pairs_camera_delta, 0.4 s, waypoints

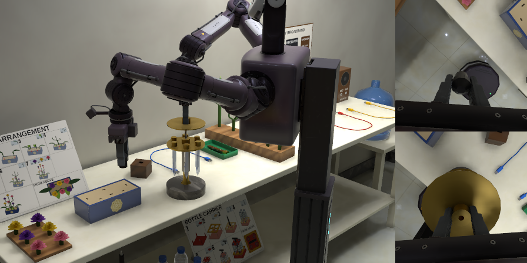R -45 -46 2046, 0 94 35, -1 -35 94, 31. L -223 83 1618, 0 94 35, 15 -34 93, 31. Base. Camera 967, 0 -94 -35

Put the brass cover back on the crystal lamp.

R: position x=-2 y=+10 z=+3 rotation rx=+0.2 ry=+0.0 rz=+0.1 grip=-9 | L: position x=+0 y=+0 z=+0 rotation rx=-0.1 ry=+0.0 rz=+0.0 grip=-10 | base forward=+0 left=+0 turn_left=+0.0
